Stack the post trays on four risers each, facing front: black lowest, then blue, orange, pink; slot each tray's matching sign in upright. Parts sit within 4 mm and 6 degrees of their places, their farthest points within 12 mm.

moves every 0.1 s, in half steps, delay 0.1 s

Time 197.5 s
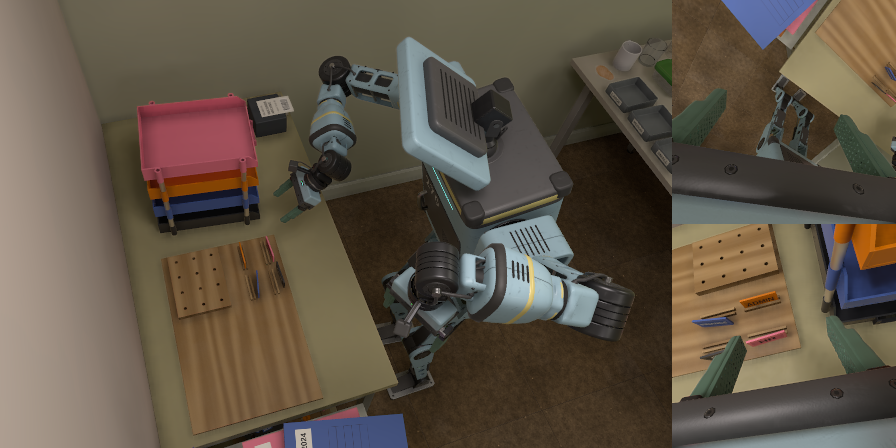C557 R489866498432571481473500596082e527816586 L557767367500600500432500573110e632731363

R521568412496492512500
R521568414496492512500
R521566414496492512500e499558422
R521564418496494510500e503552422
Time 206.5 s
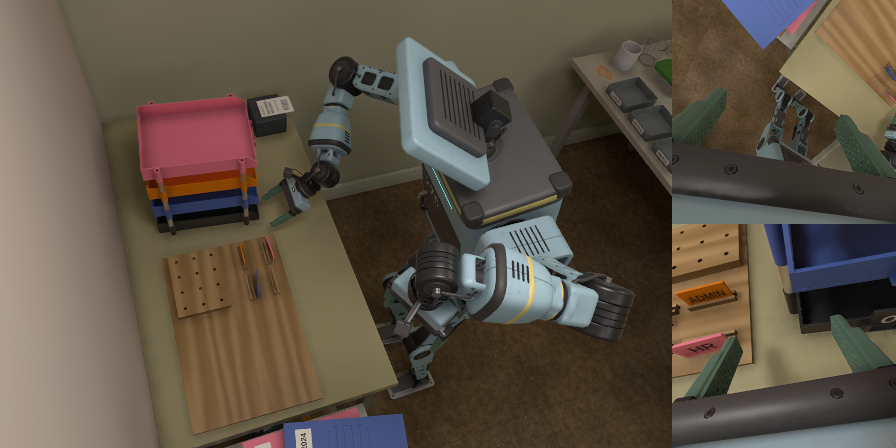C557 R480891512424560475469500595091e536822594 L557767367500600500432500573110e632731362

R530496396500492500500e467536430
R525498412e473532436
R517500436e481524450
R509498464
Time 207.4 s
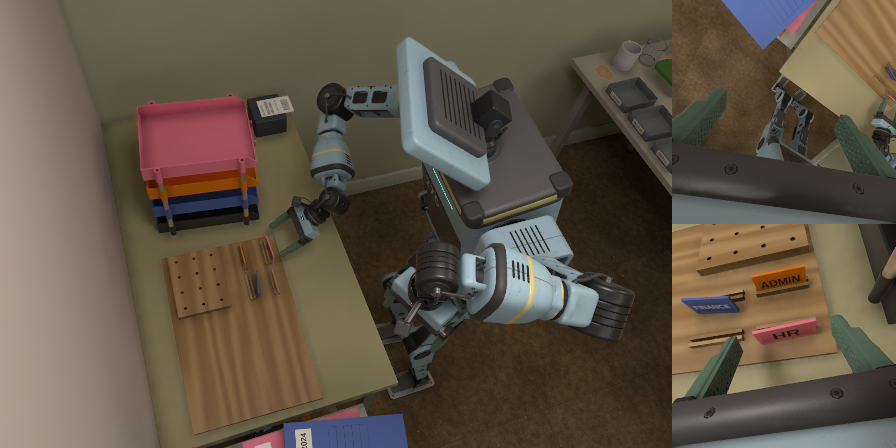C557 R487890488425560472465500594091e528832575 L557767367500600500432500573110e632731363

R482512492500498500500
R476518490
R474520488
R476520490
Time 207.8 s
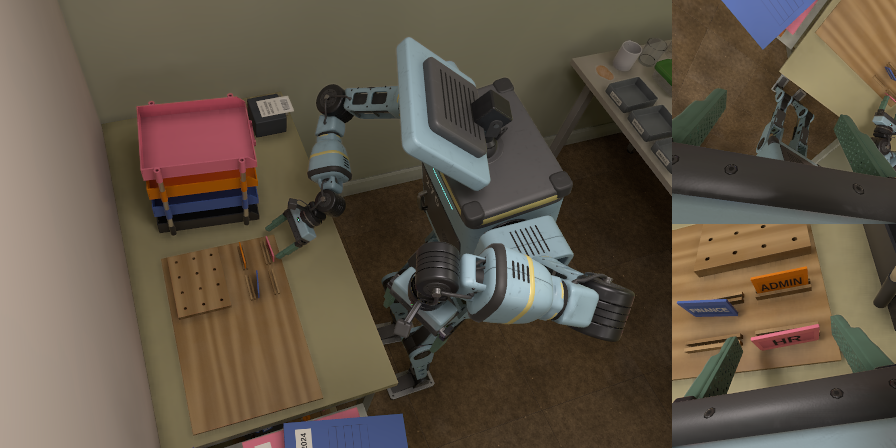C557 R484892487425560472464500593091e527832574 L557767367500600500432500573110e632731362

R480516492
R490508496
hold
hold
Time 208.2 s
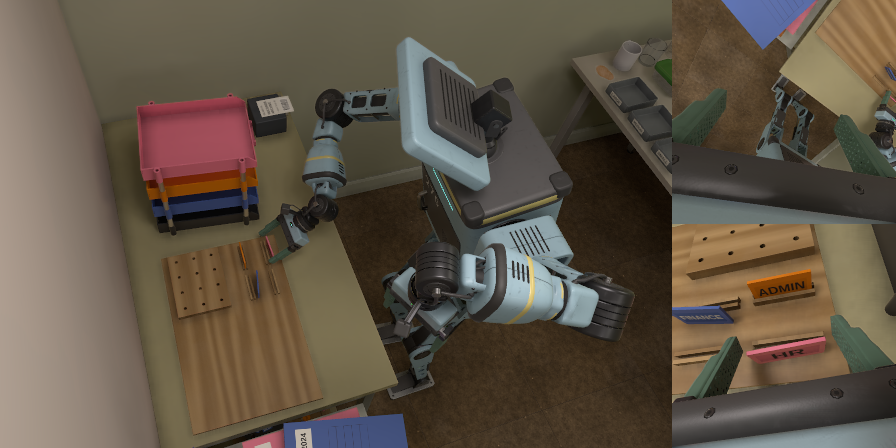C557 R479896485426560471464500593091e527834571 L557767367500600500432500573110e632731362

R500500500500500500460
R500500500500500500460
R500500500500500500460
R500500500500500500490
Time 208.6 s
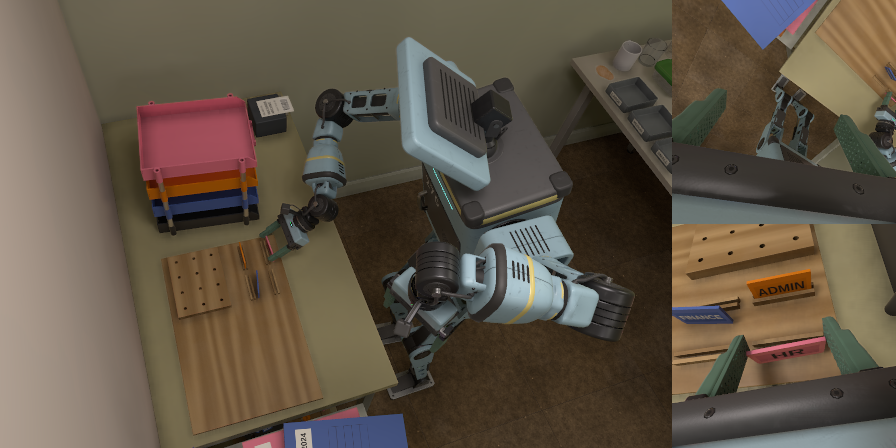C557 R479896485426560471464500593074e527834571 L557767367500600500432500573110e632731362

R500500500500500500490
R500500500500500500490
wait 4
R502484500
R506470502e492482508
R524470508e496484512
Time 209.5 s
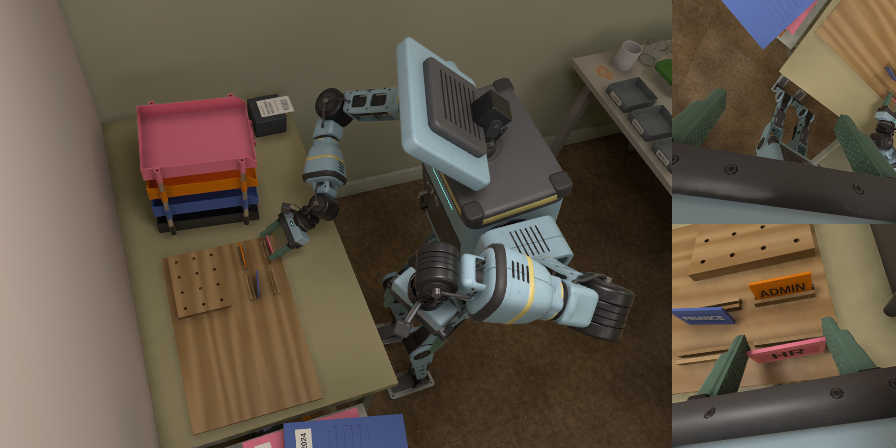C557 R480893485426560471464500593074e527833572 L557767367500600500432500573110e632731362

R542476513500502500500
R540468527
R529456542500502500500
R513442560500504500500
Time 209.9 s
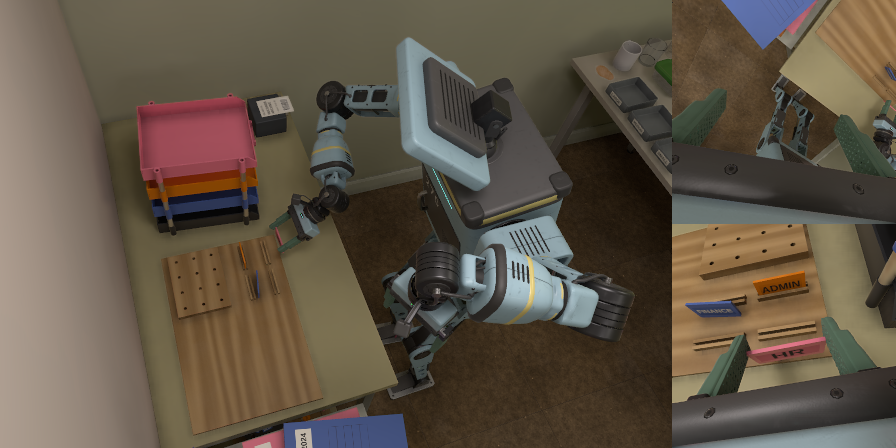C557 R487886489425560472465500594074e527830576 L557767367500600500432500573110e632731362

R499428570500504500500e517444566
R491422572500504500500e521434568
R489422572500504500500
R485420570500506500500
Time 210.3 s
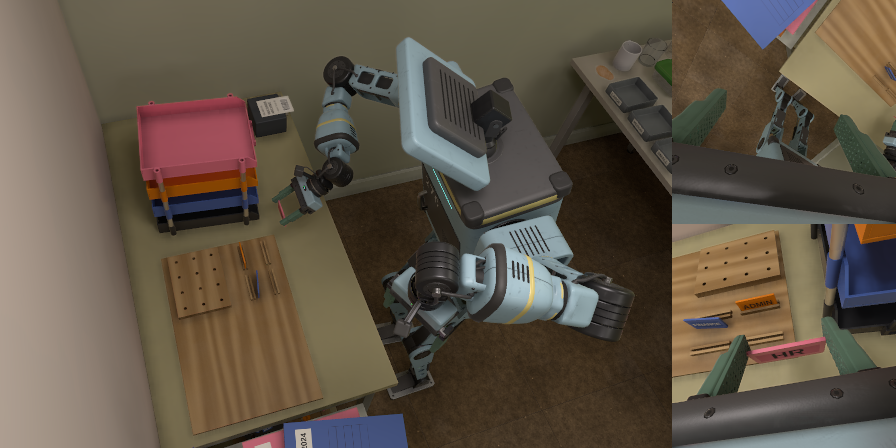C557 R487871504424560474468500595074e531819590 L557767367500600500432500573110e632731362

R483420570500506498500
R483420570500504500500
R483420572500504500500
R483420572500506500500
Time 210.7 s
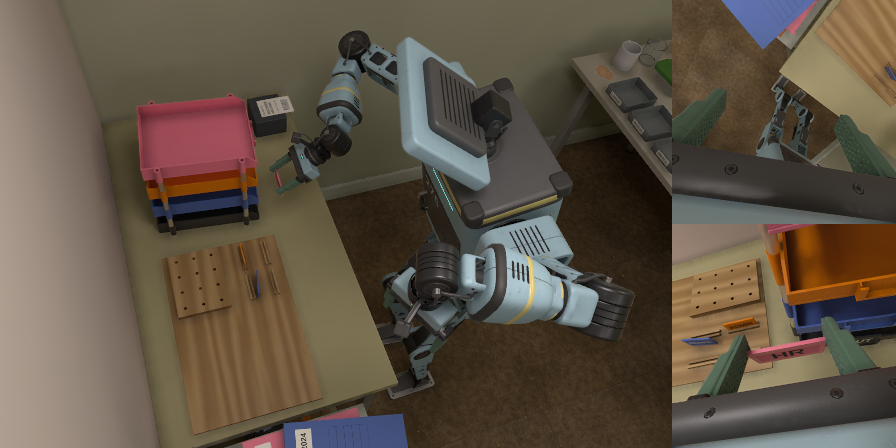C557 R484854519424561477471500596074e541807604 L557767367500600500432500573110e632731362

R481420570500506500500
R479420570500504500500
R475420568500504500500
R465422565500504500500
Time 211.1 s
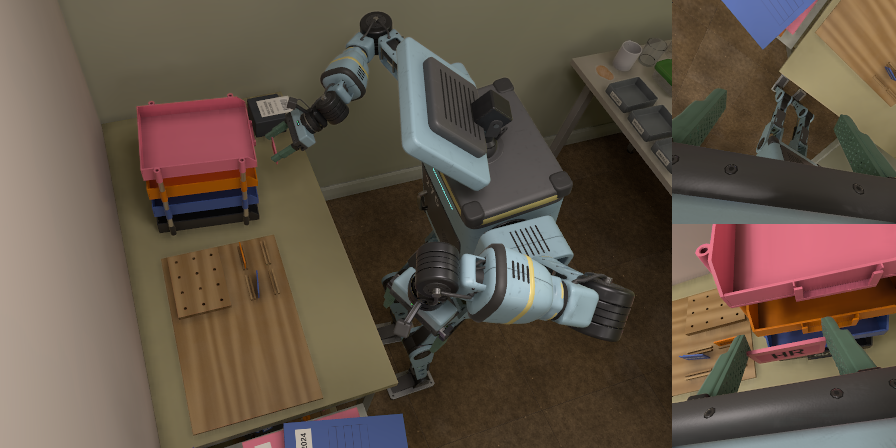C557 R480836535423561480475500597074e554796614 L557767367500600500432500573110e632731362

R457428557500504500500
R451448539
R446468519500502500500
R454486503
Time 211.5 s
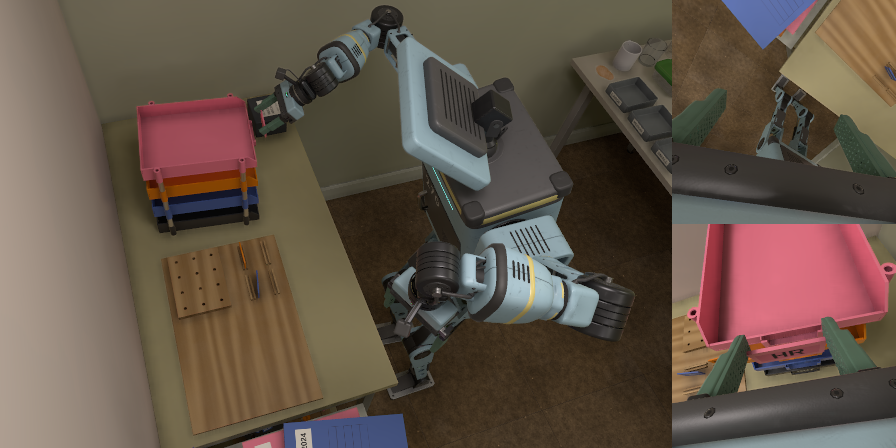C557 R470823545423561481477500597074e560792616 L557767367500600500432500573110e632731362

R466494495
R482498494
R494500498
hold
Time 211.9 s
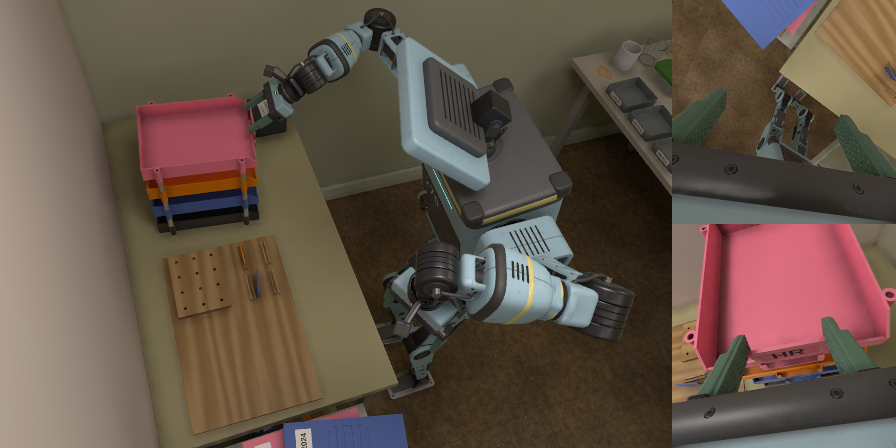C557 R464821545423561482477500597074e555793614 L557767367500600500432500573110e632731362

hold
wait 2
R498504498
R496508496502502500500
R496516496
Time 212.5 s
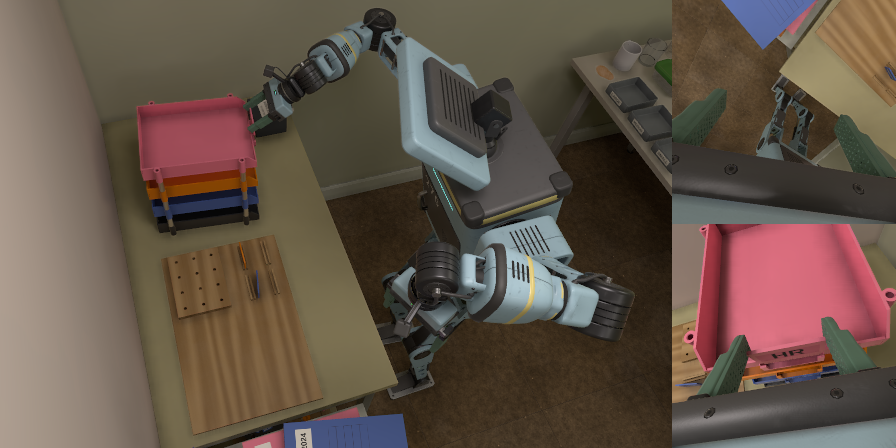C557 R464822545422560482477500597074e554793614 L557767367500600500432500573110e632731363

R498522498
R500522500
R500516500
R500508500
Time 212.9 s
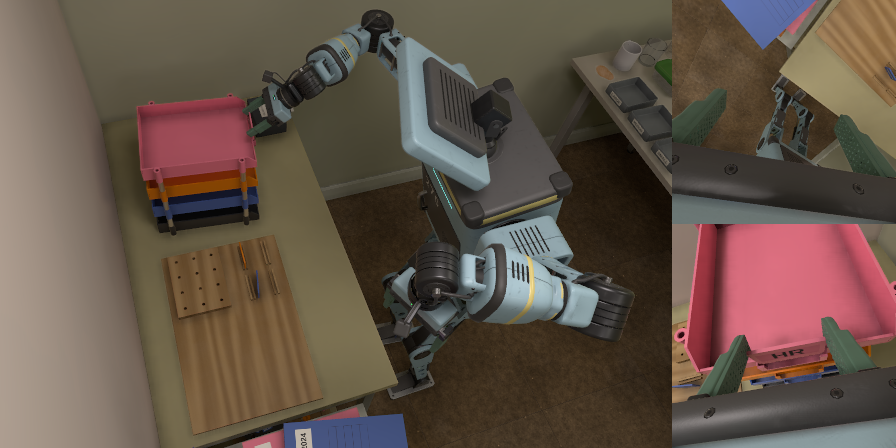C557 R463826544422561483478499598074e553794613 L557767367500600500432500573110e632731362

R500504500
hold
hold
R500510500
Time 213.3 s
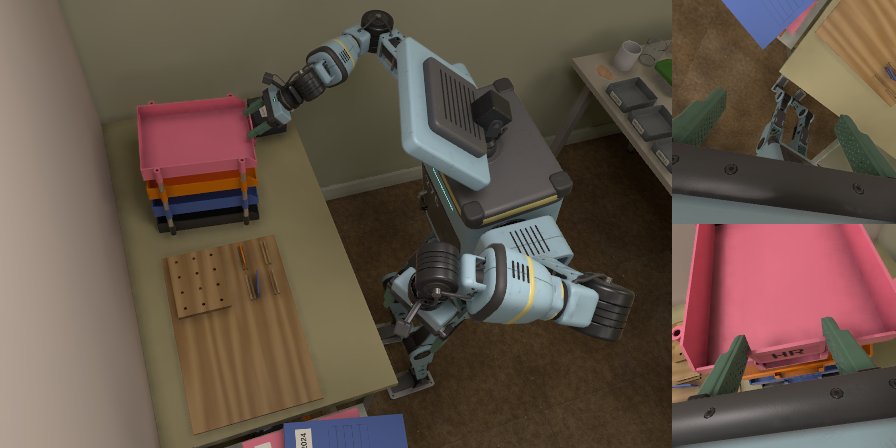C557 R463827544422561483478499598074e553795613 L557767367500600500432500573110e632731362

R500518500
R500518500
R500510500
hold
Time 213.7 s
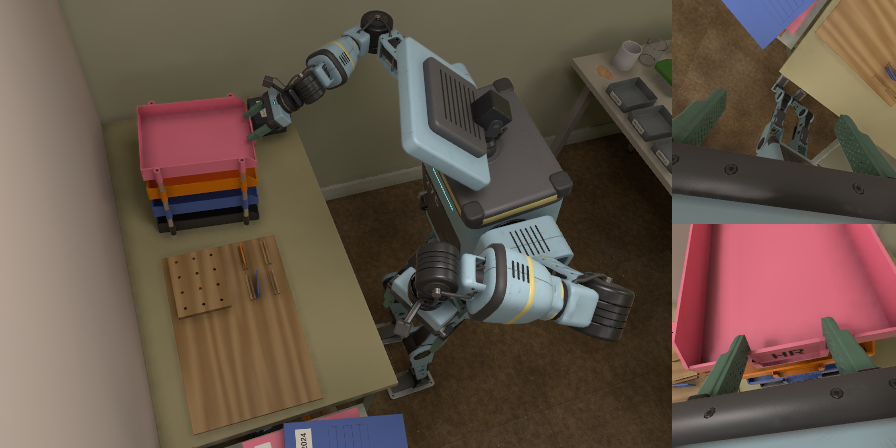C557 R463830544422561483478499598074e553795613 L557767367500600500432500573110e632731362

hold
hold
R500502500500500500517
hold
hold
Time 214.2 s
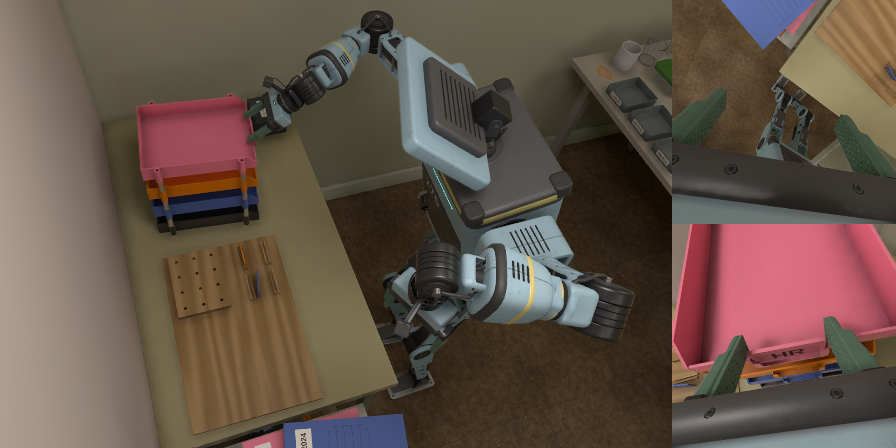C557 R463830544422561483478500598085e553795613 L557767367500600500432500573110e632731362

hold
R502498500
R512492502
R524488500
